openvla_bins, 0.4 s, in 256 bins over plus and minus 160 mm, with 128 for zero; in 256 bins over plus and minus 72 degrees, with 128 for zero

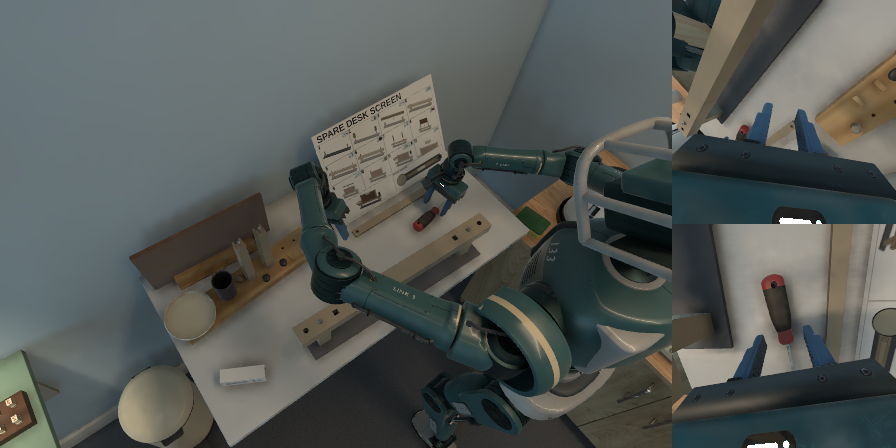R 294 -54 1391, -14 61 78, -70 -62 36, 52. L 5 25 1215, 36 62 70, -83 -13 54, 32. Base. Camera 1220, 0 -51 -86

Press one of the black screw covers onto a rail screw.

129 123 122 128 128 128 120 86 148 147 129 127 179 75 128 128 128
